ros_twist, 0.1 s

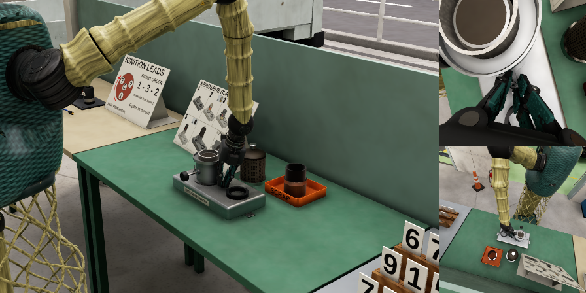R 609 -355 81, -1 31 -95, 71 -67 -22, 14. Base. Camera -747 -1468 909, 71 59 -37, 64 -77 0

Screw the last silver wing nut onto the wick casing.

twist: {linear: {x: -0.001, y: 0.006, z: 0.000}, angular: {x: -0.01, y: -0.10, z: 0.47}}
gripper: {position: 0.011}
cmd_vel: {linear: {x: 0.000, y: 0.000}, angular: {z: 0.00}}
